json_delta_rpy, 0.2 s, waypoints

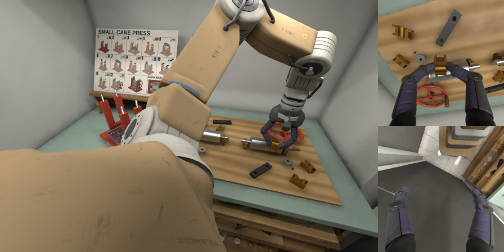R 347 -214 298, 0 0 -100, 0 100 0, 126, tips 0 -74 146, 0 74 147. L 409 454 91, -1 0 -100, -82 58 1, 17, tips 0 16 145, 0 -17 146. Base. Head 80 36. Camera 48 89 479, 14 79 -59, 99 -17 0

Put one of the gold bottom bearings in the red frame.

{"right": {"position": {"x": -0.4, "y": -0.5, "z": 0.1}, "rotation": {"roll": 0.0, "pitch": -0.1, "yaw": 0.0}}, "left": {"position": {"x": -0.3, "y": -0.5, "z": 0.8}, "rotation": {"roll": 0.1, "pitch": 0.0, "yaw": 0.0}, "grip": 0.02, "thumb": {"thumb_x": 0.0, "thumb_y": -14.6, "thumb_z": -6.0}, "index": {"index_x": 0.0, "index_y": 21.6, "index_z": -9.3}}, "base": {"forward": -5.4, "left": 9.8, "turn_left": 4.5}}
